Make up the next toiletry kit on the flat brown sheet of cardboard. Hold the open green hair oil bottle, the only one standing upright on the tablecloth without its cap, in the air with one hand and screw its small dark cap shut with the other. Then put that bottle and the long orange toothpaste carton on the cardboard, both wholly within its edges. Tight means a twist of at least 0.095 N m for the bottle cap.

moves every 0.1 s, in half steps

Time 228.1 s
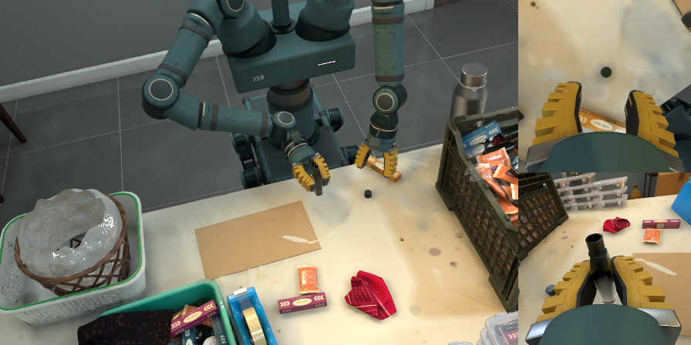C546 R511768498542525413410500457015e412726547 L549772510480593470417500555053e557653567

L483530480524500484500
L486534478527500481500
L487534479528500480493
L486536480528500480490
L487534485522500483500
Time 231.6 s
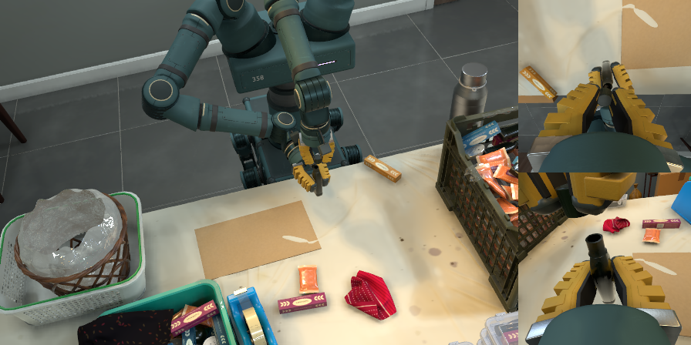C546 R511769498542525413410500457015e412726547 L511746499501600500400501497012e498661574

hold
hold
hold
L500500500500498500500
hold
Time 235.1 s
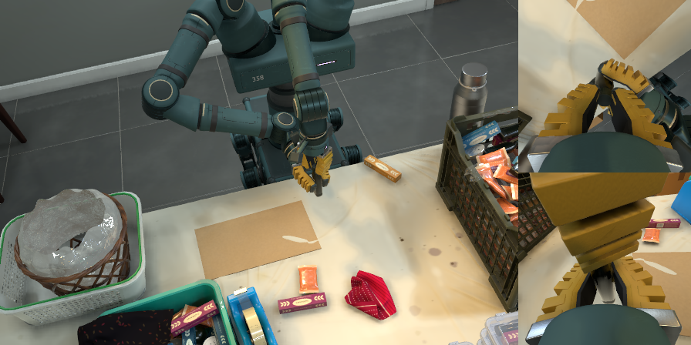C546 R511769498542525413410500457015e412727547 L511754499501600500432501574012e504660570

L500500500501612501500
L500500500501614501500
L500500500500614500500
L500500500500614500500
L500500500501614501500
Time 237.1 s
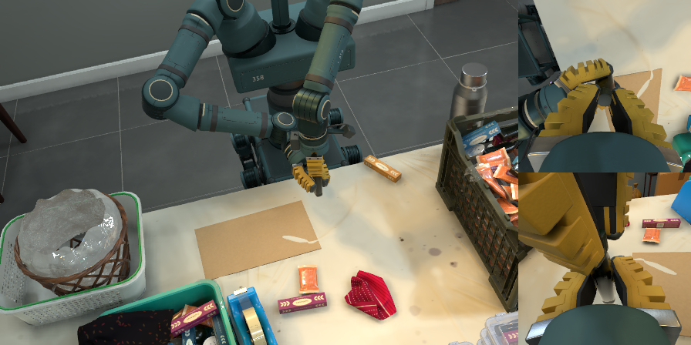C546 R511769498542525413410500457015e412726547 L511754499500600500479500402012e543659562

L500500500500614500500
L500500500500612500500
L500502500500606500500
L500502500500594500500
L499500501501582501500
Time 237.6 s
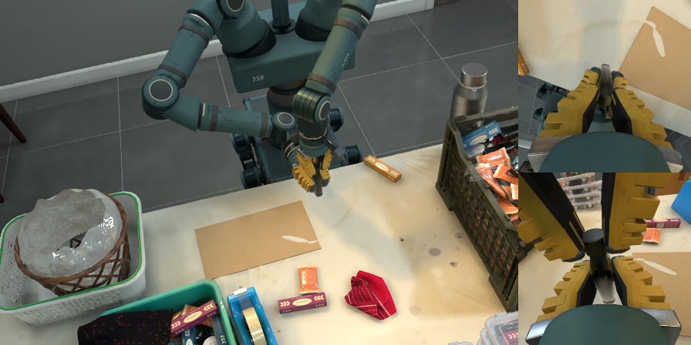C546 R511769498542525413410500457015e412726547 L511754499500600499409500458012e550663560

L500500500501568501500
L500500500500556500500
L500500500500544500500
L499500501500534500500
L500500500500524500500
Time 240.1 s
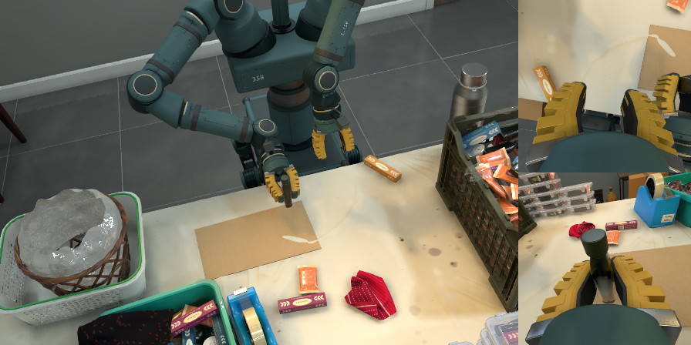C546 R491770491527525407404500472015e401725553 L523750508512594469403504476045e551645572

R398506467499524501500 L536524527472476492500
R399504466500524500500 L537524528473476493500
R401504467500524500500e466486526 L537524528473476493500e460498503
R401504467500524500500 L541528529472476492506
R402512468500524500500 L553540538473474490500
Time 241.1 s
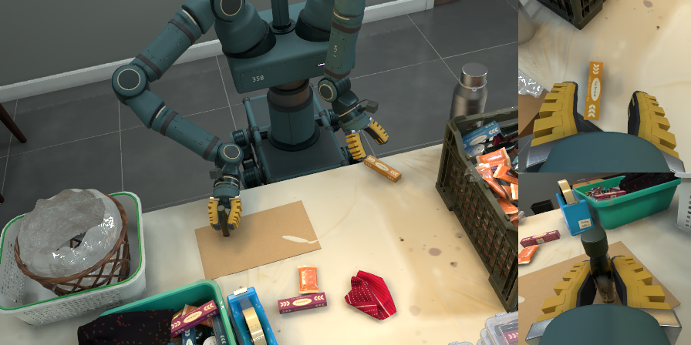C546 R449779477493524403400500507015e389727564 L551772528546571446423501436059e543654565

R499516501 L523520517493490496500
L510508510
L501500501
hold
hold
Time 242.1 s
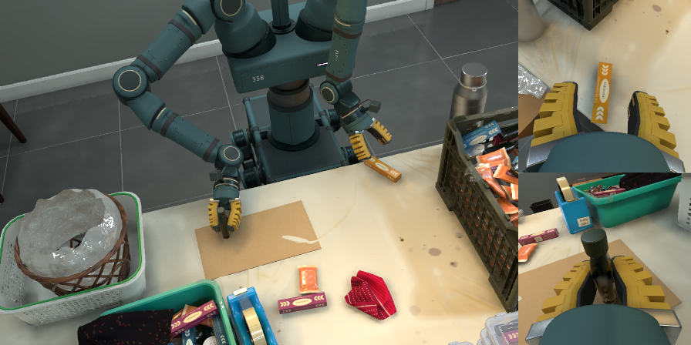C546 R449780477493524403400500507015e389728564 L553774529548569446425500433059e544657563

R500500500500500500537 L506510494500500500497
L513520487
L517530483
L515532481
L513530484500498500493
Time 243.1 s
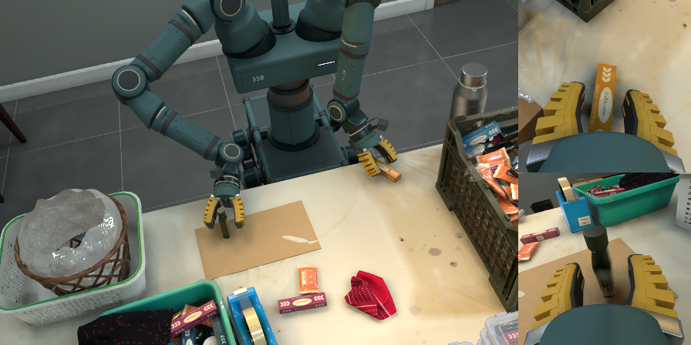C546 R449779481493525403400500507060e389728565 L557786524549569447426501433043e546668558

R495474562504500501500 L503510500
R486460560508500500510 L503504500
R468442547518502498500
R454424536530502498509 L501504499
R447412529535500498500
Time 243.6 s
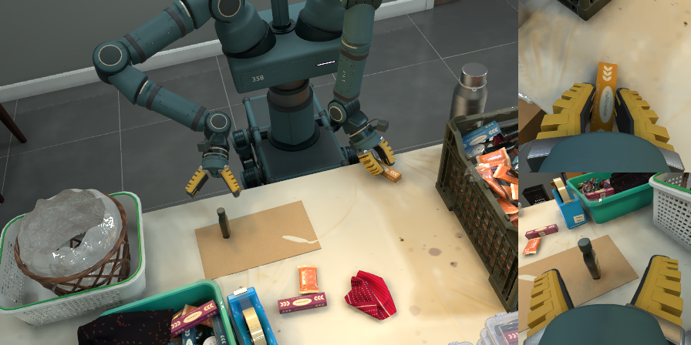C546 R442765494492540408400499508082e379713572 L558786524549569446426501433023e546669557

R448416525534498497505
R456430519528500497500 L501504499500500500490
R468448513521500498500
R483472506511500500500
hold
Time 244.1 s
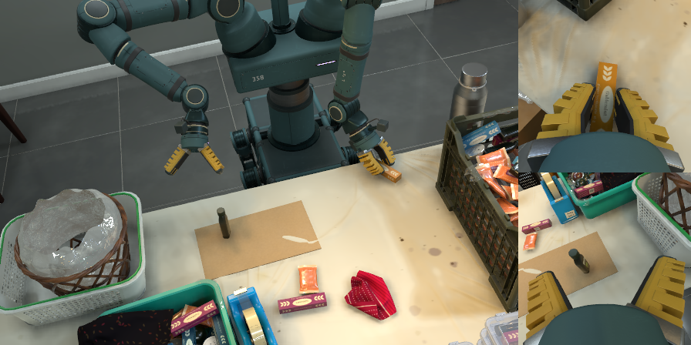C546 R433751498494556417400500507087e375684580 L558786524549569446426500433023e546669557

hold
hold
hold
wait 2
L494476494
L481446487
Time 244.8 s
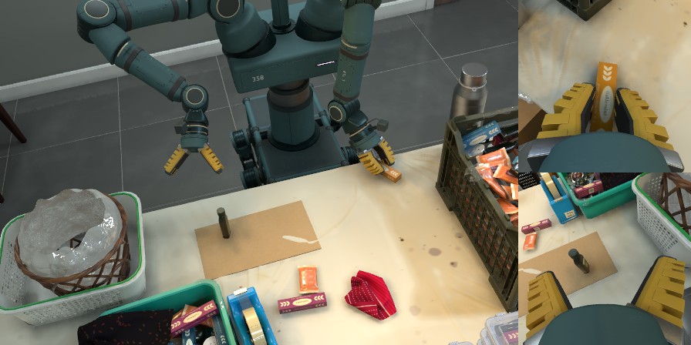C546 R433752497494556417400499507087e375684580 L557785524549569446426501433022e546668558

L460428475500506500500
L437432464500516500500
L420456453500526500500
L412478444500532500504
L403494442500534500500
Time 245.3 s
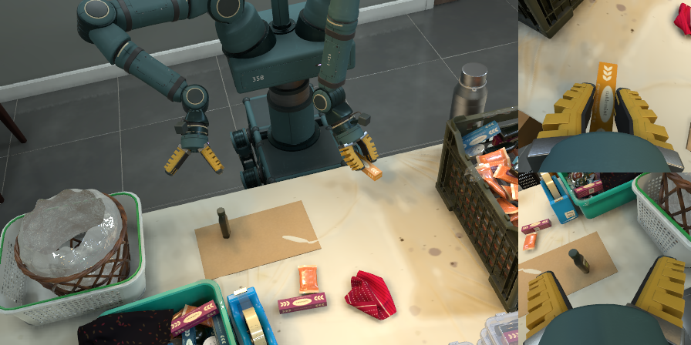C546 R434752497494556417400499507087e376684580 L541771514539569439416501446022e538657563

L402498440499534501500
L399500440499536501500
L403500442500536500500
L402500440500536500500
L399500440500536503500
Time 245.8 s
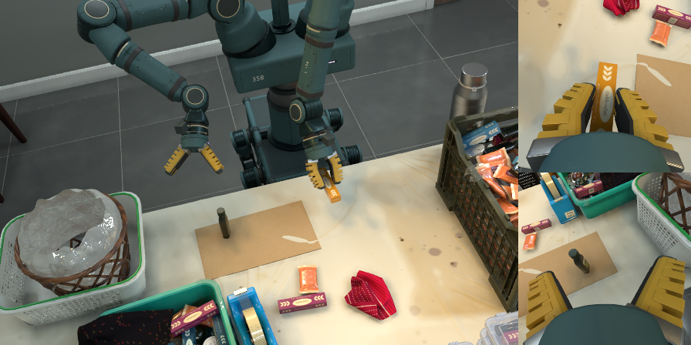C546 R434752497494556417400499507087e375684580 L515771498519569430403501475023e528661562

L402500443500534503500
L402500440500534500500
L403500442500534500500
L405506443499536501500
L410524446499538501500
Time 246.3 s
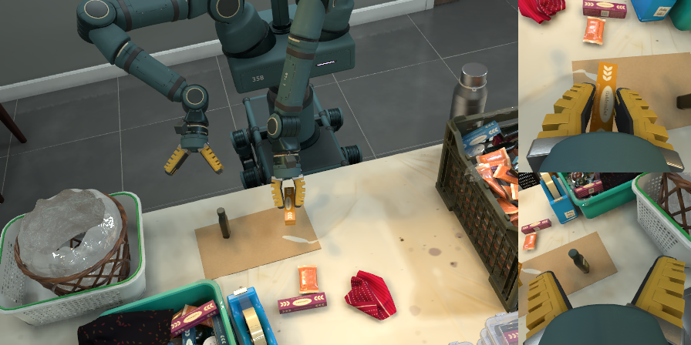C546 R433752497494556417400499507087e376684580 L489771483496569428400500505023e519670560

L423544453500534500500
L443552464500528500500
L462552476499522501500
L483544489
L496536496
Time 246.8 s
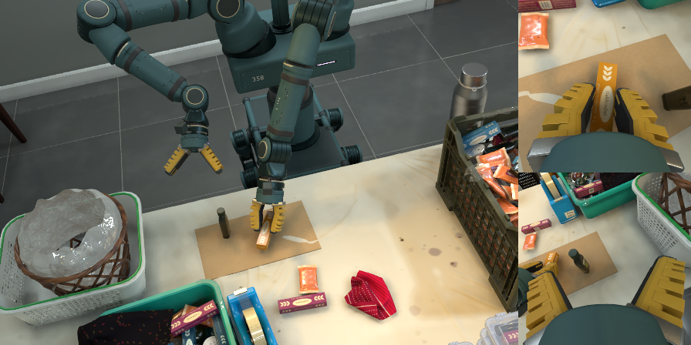C546 R434752497494556417400499507087e375684580 L476783475480569430404500527023e516686556

L499520499
L503508500500500500500
hold
L503504500
L500500500
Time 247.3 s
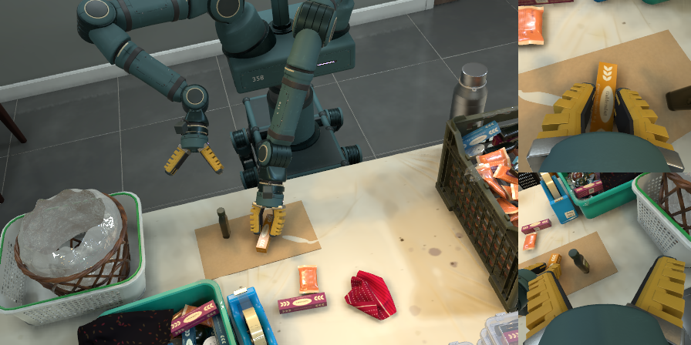C546 R433752497494556417400499507087e375684580 L475785475480568430404500527023e517689555

hold
hold
hold
L501500499500500500524
hold
hold
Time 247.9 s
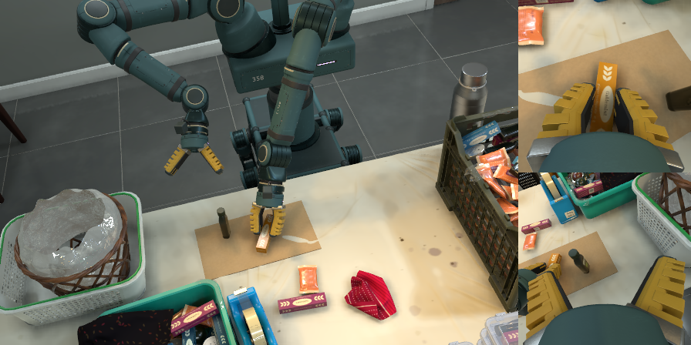C546 R433752497494556417400499507087e375684580 L475785475480568430404500527023e517689555

hold
hold
hold
L500500500500500500503
L503484506
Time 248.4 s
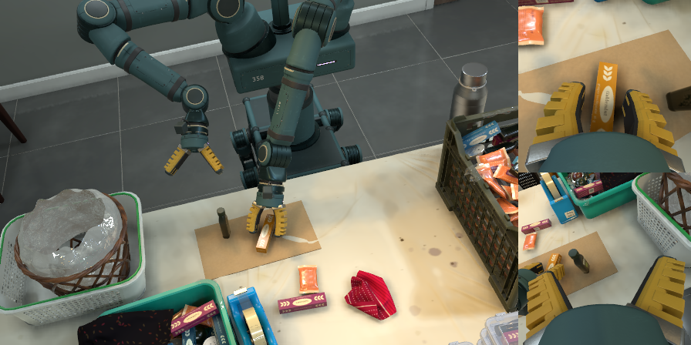C546 R433752497494556417400499507087e375684580 L475785475480568430404500527048e517689555

L506462514500500500509
L516440524
L524430535500500500512
L537430542
L546436548503500500510
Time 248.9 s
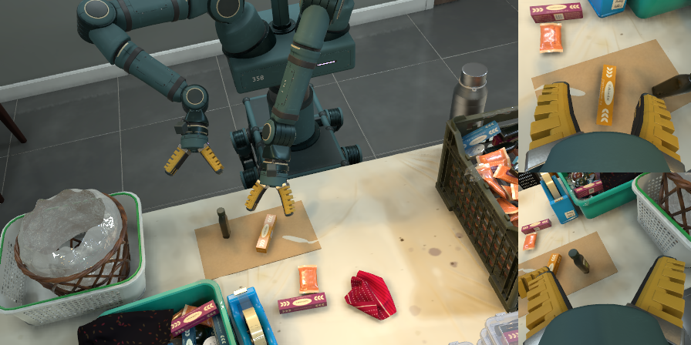C546 R433752497494556417400499507087e375684580 L481771482480568430404500527071e524672558

L551442548
L549444545500500500506
L541454538
L531466528
L517484514
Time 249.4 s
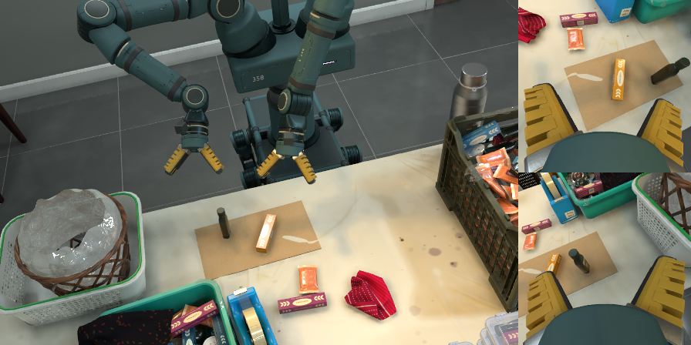C546 R433752498494556417400499507087e375684580 L492758492480568430404500527087e536657563

L506494506
hold
hold
hold
hold
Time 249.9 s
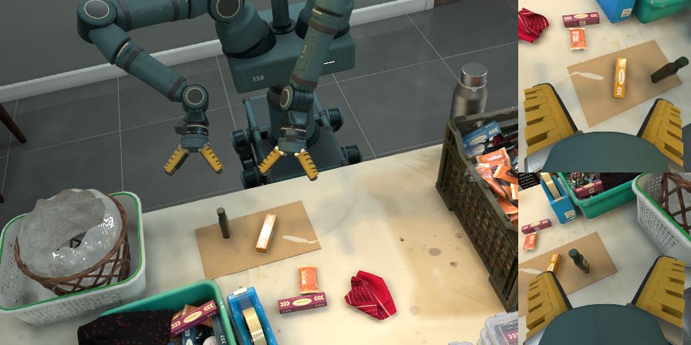C546 R434752497494556417400499507087e375684580 L493757493480568430404500527087e537656564

hold
hold
hold
hold
hold
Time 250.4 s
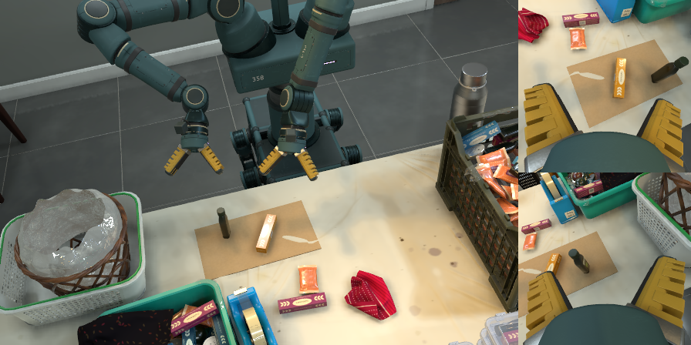C546 R433752497494556417400499507087e375684580 L493757493480569430404500527087e537656564

done
